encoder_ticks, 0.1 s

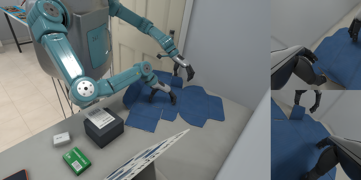R joints 45 26 -65 100 17 -68 51, 496 -71 15, 4 1 -100, 96 26 4, 96, tips 16 -12 122, 21 106 124, 4 107 126. L joints 59 35 -73 93 27 -49 47, 580 118 68, 20 -7 -98, -92 34 -21, 57, tips 15 -11 125, 21 -83 125, 4 -83 125. Torso joints 362. Base. Camera 550 -751 555, -23 78 -58, 95 30 3
2558,2345,1310,3180,2245,1273,2627,96,16,-12,122,21,106,124,4,107,126,2723,2447,1220,3103,2357,1496,2588,57,15,-11,125,21,-83,125,4,-83,125,362,0,0,2048

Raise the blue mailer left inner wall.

2548,2342,1305,3166,2239,1279,2634,89,20,-8,123,21,106,124,3,98,128,2716,2499,1222,3132,2384,1533,2562,57,15,-11,125,21,-83,125,4,-84,125,361,0,0,2048
